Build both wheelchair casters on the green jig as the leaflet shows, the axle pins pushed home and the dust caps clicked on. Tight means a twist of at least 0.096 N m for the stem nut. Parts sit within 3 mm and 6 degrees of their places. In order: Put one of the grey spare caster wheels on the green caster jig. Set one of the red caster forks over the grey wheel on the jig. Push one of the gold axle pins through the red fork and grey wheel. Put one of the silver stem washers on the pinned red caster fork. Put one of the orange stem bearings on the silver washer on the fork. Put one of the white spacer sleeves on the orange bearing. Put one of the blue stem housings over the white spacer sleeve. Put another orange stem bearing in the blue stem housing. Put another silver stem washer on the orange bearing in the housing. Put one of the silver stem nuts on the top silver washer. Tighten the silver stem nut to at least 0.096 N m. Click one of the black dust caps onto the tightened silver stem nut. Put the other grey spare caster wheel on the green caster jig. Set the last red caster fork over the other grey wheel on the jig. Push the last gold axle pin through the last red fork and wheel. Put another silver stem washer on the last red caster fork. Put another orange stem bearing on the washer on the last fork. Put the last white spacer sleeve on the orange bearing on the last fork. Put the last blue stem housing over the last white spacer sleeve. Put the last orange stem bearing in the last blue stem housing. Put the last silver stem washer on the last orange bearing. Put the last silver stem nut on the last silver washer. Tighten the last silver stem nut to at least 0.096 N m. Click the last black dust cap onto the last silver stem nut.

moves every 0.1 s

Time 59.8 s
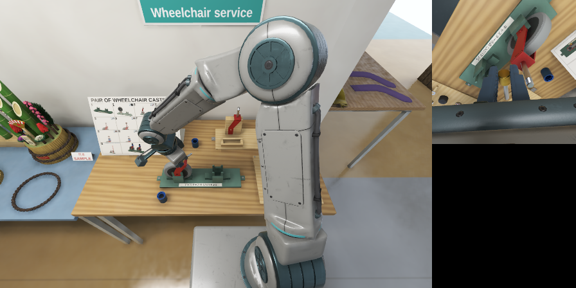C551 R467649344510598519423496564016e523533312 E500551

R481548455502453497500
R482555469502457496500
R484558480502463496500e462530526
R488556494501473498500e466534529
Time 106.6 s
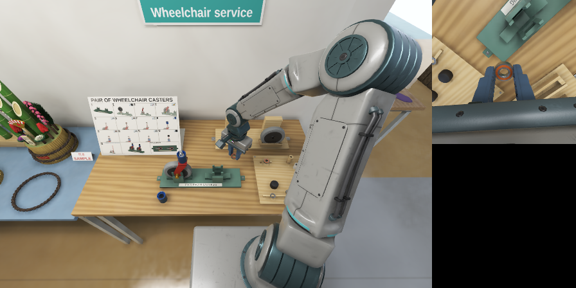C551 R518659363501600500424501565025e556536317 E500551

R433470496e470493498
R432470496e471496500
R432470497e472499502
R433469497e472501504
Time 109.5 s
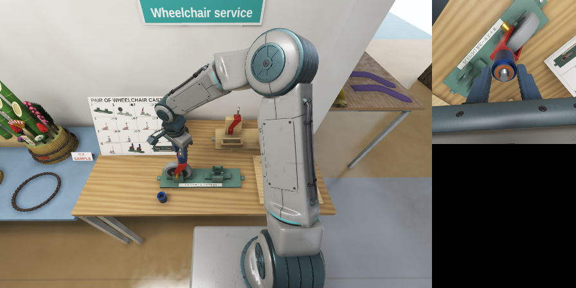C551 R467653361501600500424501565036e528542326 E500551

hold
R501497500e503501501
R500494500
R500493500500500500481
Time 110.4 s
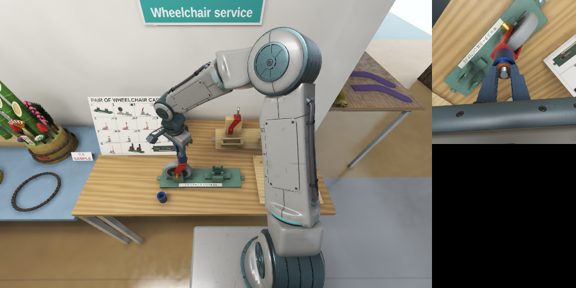C551 R467651361501600500424501564017e529541326 E500551

R500506500
R500507500
R500509500
R500511500
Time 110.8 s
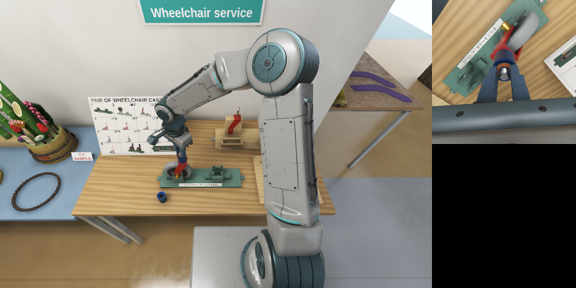C551 R467653361501600500424501564017e528542327 E500551

R500512500
R500514500
R500515500
hold
hold
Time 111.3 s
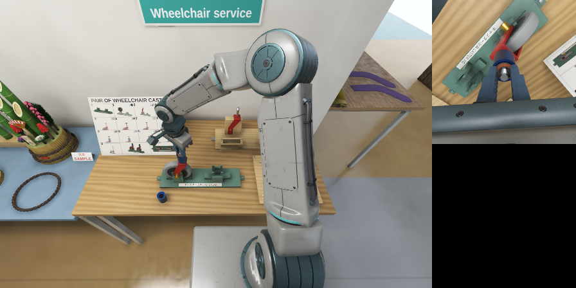C551 R467653362500600501424500564017e528542327 E500551

R500507500
R501497500
R504479500
R511464498e516483481
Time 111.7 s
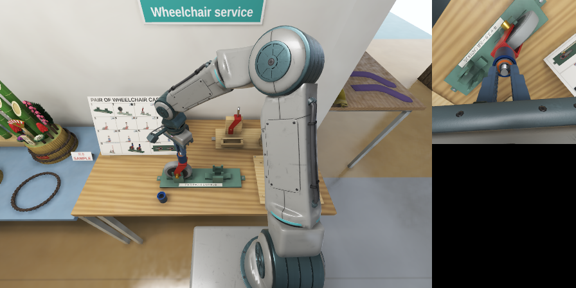C551 R468647361501600500424501565017e530540324 E500551

R532475493500499500500e525481478
R552500490500498500500e529483478
R565519489500497500500e530487480
R568523488500497500500e529490482
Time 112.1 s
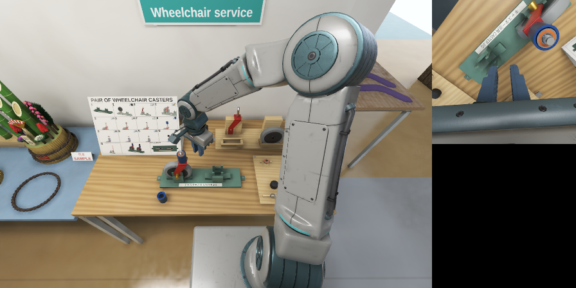C551 R489648357500600500422500562017e540533316 E500551

R568525487e528493484
R568525487500498500518e527495486
R568525487499497500500e527497489
R568524488500497499500e527499491
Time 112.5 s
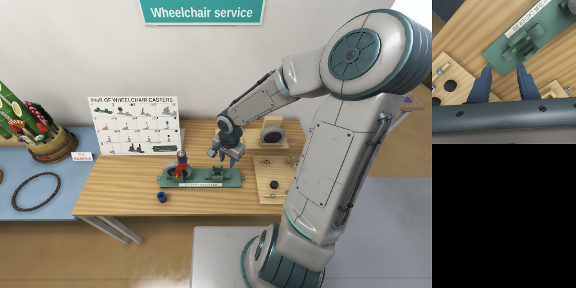C551 R516658351500600499420500559035e551531310 E500551

R568525488500497499500
R568525487
R568525487500497500500
R567524488500497500500
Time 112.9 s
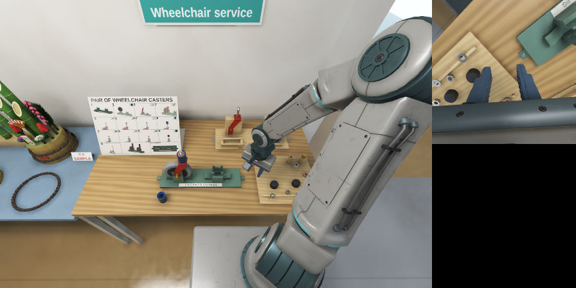C551 R543668346500600500417500556035e563533307 E500551

R567525488e536512498
R568524488500498499500e538514497
R568525487500497499500e539516495
R567524488500497499500
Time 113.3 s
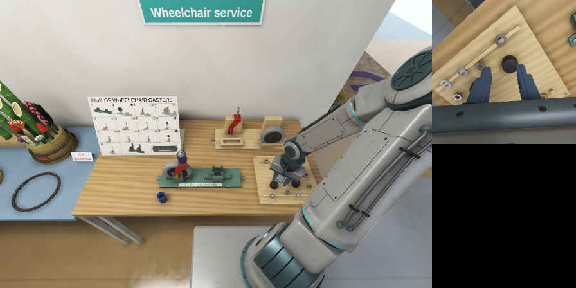C551 R570678340500600499415500553035e578538306 E500551

R564523489500498499500
R558521490500498500500
R544516492500498500500
R528510494
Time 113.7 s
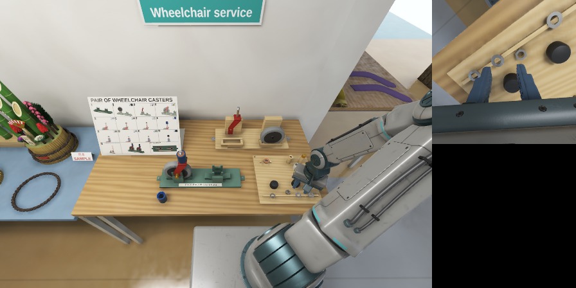C551 R591686336499600499414500551035e593546302 E500551

R513504498
hold
hold
hold
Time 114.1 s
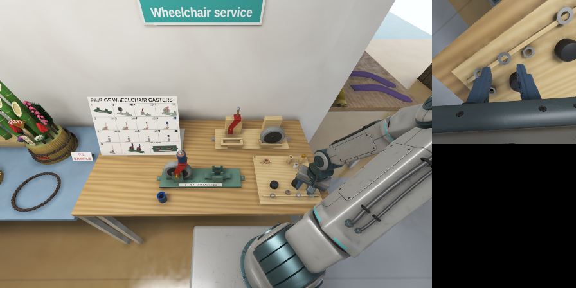C551 R593686336500600499414500550035e595547301 E500551

hold
hold
R500506500e503505505
R499514500e503509512
R499524500e502515522
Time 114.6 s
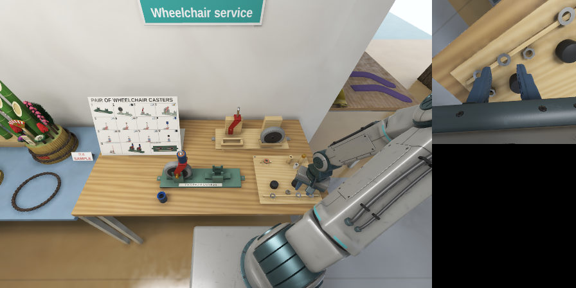C551 R593689336500600499414500551035e595549303 E500551

R500529500e500519528
R500525500e498516525
R500516500e497510518
R500507500e498504509
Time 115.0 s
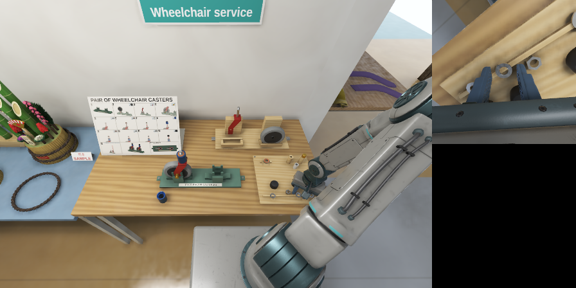C551 R593698336500600499414500550035e595555312 E500551

Re499501503
hold
R500500500500500500465
hold
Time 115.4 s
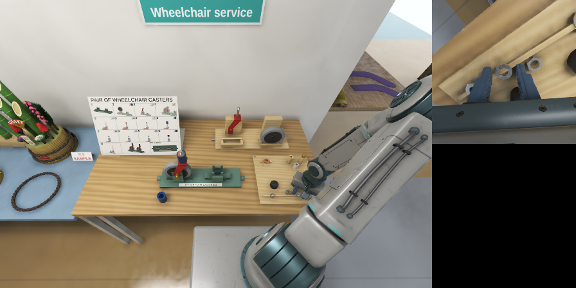C551 R593699336500600499414500550021e595555313 E500551

hold
hold
hold
hold
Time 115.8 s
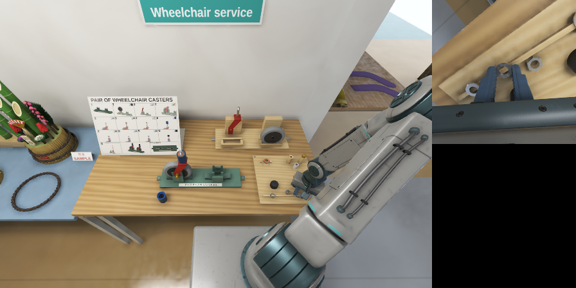C551 R593699336500600499414500551021e595555313 E500551

R500492500
R497483500
R487472502
R474466504
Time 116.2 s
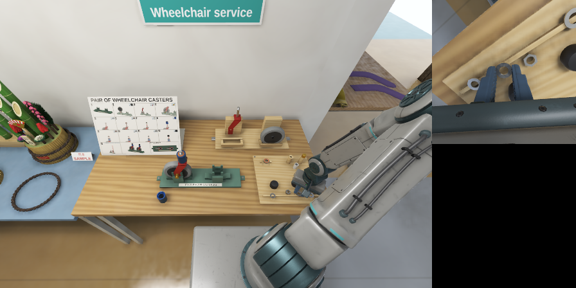C551 R591693336500600499414500551021e594551309 E500551

R457466508
R443471510e465476502
R435474512e462480506
R434474512e463482505
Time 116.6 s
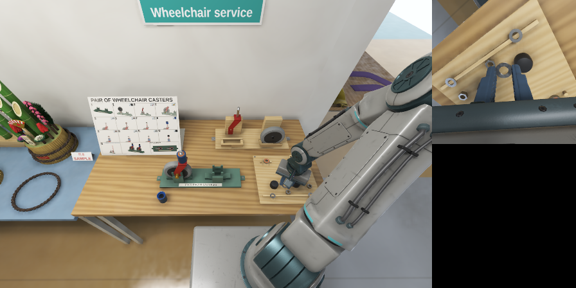C551 R571680340500600500414501551021e580540308 E500551

R435474512e464484502
R435474512e467486501
R435475512e469489501
R435474512e470491502
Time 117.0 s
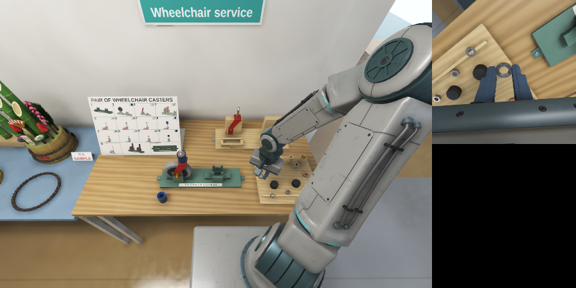C551 R544670346501600500414501551021e566534308 E500551

R435474512e472493502
R435474512e474495503
R435475512e475498506
R435475512e475500508
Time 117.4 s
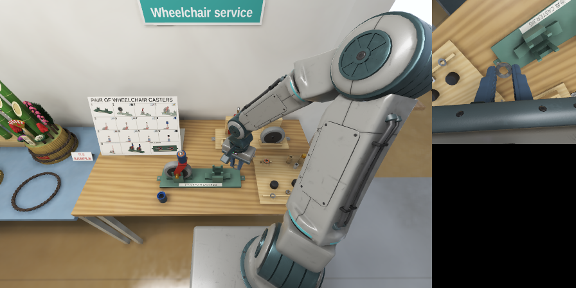C551 R518659351501600500414501551021e554532310 E500551

R435474512e475502510
R435474512e476504512
R435474512e475506515
R436475512e474508516
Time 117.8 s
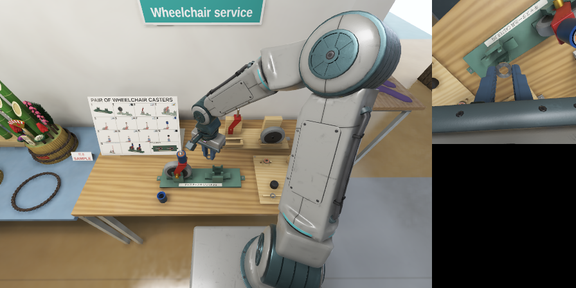C551 R492649356501600499414501551021e544533315 E500551

R439476512e473509516
R445478510e475510515
R460483508e481508512
R475490505
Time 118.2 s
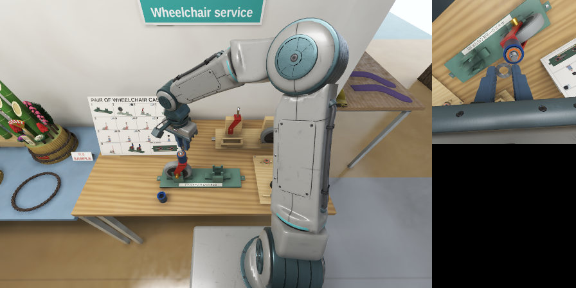C551 R470640360501600500414501551021e535537320 E500551

R489496503
R496498501
hold
hold
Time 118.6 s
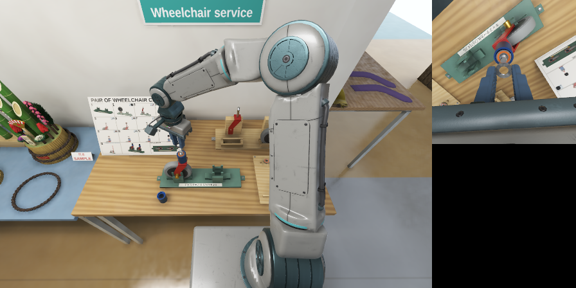C551 R467639361500600500414500551021e533538321 E500551

hold
R501507500
R501513501
R501520501
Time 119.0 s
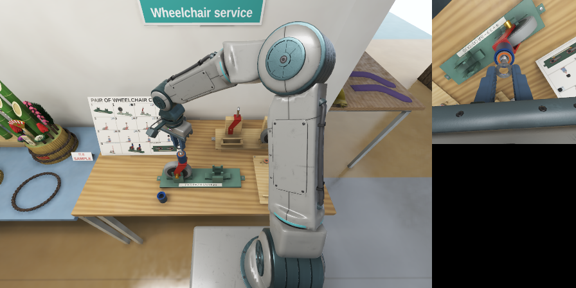C551 R467642361500600500414501551021e532538322 E500551

R501521501
R501518500
R500513500
R500510500
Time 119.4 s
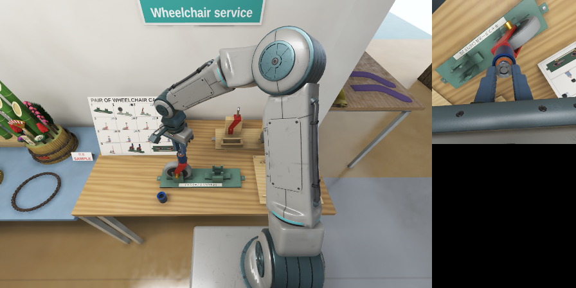C551 R467649362500600500414500551021e531541325 E500551

R500510500
R500509500
R500507500
R500504500
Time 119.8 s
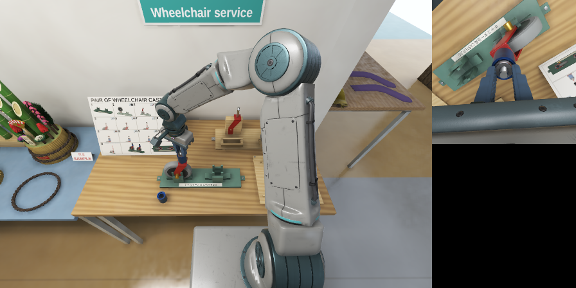C551 R467652362500600500414500551021e530542327 E500551

hold
hold
R500500500500500500517
hold
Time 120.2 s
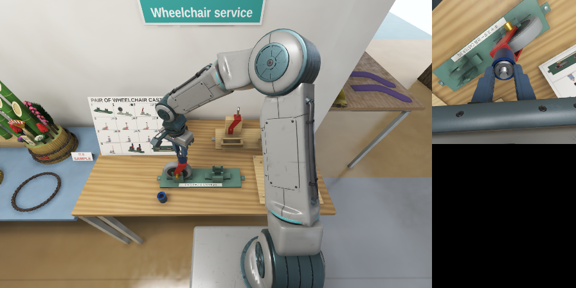C551 R467652362500600500414500551038e530542327 E500551

hold
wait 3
R500492500e505499499
R502482500500499500500
R507470500500496500500
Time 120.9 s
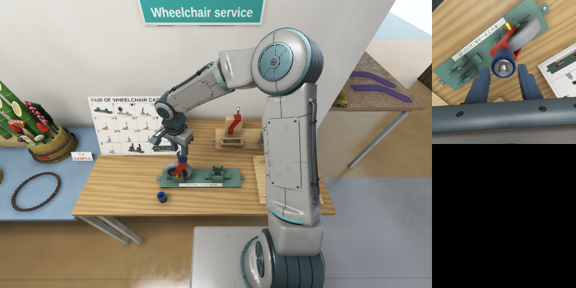C551 R468649362500600500414500550038e531541326 E500551

R516465498500490500500
R534476497499478500500
R553494495499466500500e541490485
R565512495499458500500e548496490
